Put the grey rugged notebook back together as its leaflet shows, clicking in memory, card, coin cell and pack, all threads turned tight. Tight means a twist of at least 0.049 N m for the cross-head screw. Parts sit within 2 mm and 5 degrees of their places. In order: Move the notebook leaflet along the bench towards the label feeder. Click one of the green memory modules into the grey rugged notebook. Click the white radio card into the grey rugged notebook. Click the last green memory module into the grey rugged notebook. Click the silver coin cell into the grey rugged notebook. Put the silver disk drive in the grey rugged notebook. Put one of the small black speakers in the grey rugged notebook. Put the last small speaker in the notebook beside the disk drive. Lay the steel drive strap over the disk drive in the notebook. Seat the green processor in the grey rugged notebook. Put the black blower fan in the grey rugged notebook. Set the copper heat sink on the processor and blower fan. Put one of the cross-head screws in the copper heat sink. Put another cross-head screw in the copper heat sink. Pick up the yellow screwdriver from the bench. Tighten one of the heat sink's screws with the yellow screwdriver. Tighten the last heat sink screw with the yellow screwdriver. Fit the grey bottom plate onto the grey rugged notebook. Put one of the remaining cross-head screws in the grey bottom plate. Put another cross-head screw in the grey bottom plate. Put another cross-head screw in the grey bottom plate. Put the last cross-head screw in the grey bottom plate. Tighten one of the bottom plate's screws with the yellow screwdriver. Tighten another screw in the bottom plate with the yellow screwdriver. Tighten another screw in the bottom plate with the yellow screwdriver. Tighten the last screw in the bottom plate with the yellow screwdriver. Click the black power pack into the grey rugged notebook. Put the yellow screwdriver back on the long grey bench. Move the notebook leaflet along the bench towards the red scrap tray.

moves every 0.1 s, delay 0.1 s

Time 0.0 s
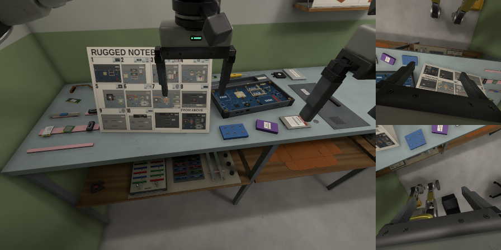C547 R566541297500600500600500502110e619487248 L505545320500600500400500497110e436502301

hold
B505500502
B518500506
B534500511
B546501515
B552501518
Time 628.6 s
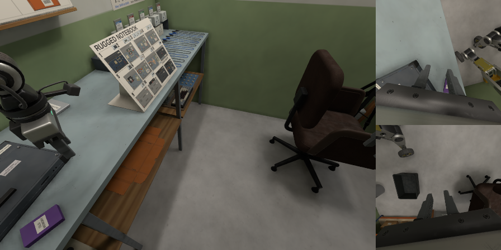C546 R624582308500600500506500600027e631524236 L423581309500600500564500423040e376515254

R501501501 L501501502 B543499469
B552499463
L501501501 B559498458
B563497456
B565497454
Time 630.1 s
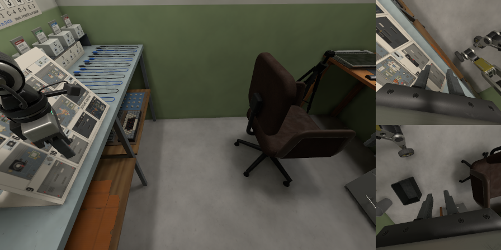C547 R624582307500600500506500600027e631524236 L423581309500600500564500423040e376515255

hold
hold
hold
hold
L495493502500497498510
L489483504499493495500
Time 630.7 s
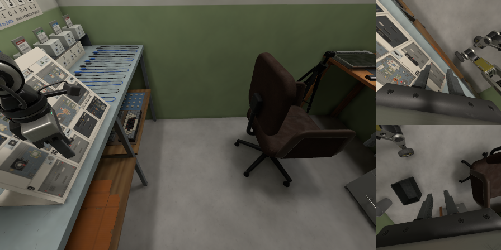C547 R624582307500600500506500600027e632524236 L423581309500600500564500423040e376515255

L479469508499487491500
L471457512500481487500
L466449514501477484500
L463445515502476483500
L462443517504476484500
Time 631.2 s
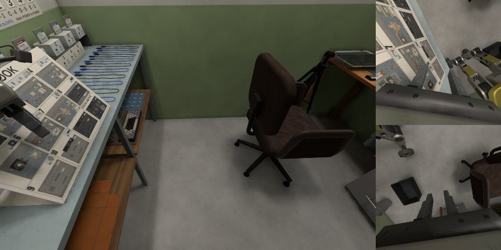C547 R624582307500600500506500600027e632524236 L410563313519598503581486443050e373517245

L461444518505476484500
L460450519507475484500
L459459519509475485500
L458477520510475486500
L460494519510476488500
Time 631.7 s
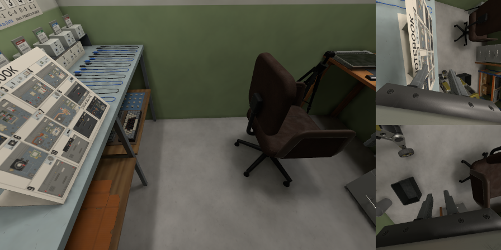C547 R624582307500600500506500600027e631524236 L389535323541587527591463480050e373516242

L468504515508481491500
L479506510506488495500
L490504505504494498500
hold
hold
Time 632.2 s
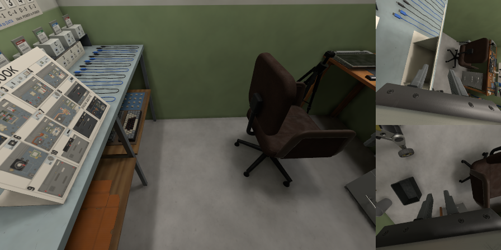C547 R624582307500600500506500600027e632524236 L374535330542575550587451501050e372520238

L501501500
hold
hold
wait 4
L500499499
hold
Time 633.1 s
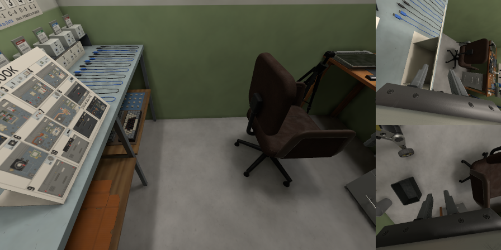C547 R624582307500600500506500600027e631524236 L375535330542575551587451501050e372520238

hold
hold
L500503501
L500505503
L501510505500499500500
L502513507
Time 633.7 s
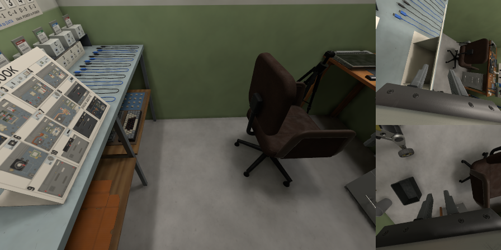C547 R624582307500600500506500600027e631524236 L375536330542575551587451501050e372520238

L503516508
L505516510500499500500
L507516511
L508515510
L508515509
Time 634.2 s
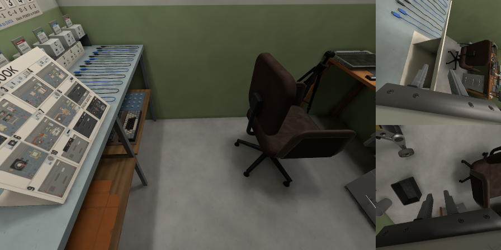C547 R624582307500600500506500600027e632524236 L377544335541575552587451502050e372521239

L507513509
L505509507
L503505504e502495502
Le500496500
hold
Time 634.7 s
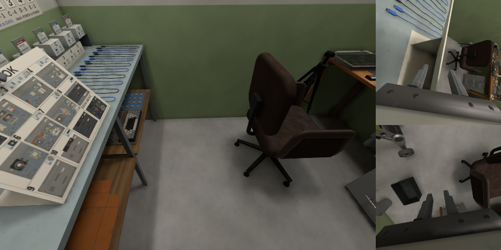C547 R624582307500600500506500600027e631524236 L380550339541575551587451502050e372520241

hold
L500500500500500500460
L501500500500500500460
L500500500500500500460
L500500500500500500482
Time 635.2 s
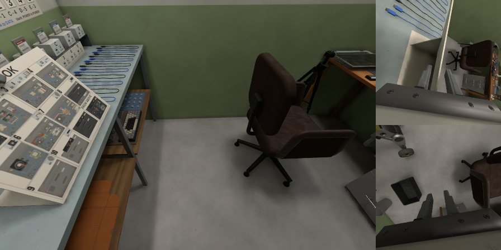C547 R624582307500600500506500600027e631524236 L380550339541575551587451502018e372520241

hold
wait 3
L500499500
L500496500
L500489500
L501481500
